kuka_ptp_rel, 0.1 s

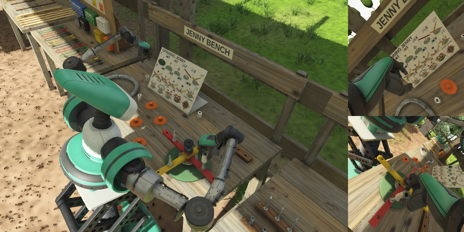R joints 88 76 -62 107 127 -92 -70, 413 -264 176, 1 2 -100, -26 96 2, 11, tips 16 26 124, 15 60 126, 7 45 63, -10 43 56, -22 42 51. L joints 148 74 -114 86 96 -73 6, 560 442 296, 2 1 -100, -100 9 -2, 16, tips 15 -25 124, 15 -68 126, 7 -43 74, -10 -40 66, -21 -39 59. Torso joints 185. Base. Camera -146 -761 1081, 45 59 -67, 79 -61 0

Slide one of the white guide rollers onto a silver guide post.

R: PTP_REL {A1 -1.06, A2 0.32, A3 -0.33, A4 0.26, A5 -0.48, A6 0.95, A7 -0.87}
R: GRIP(0.0)
L: GRIP(15.8)
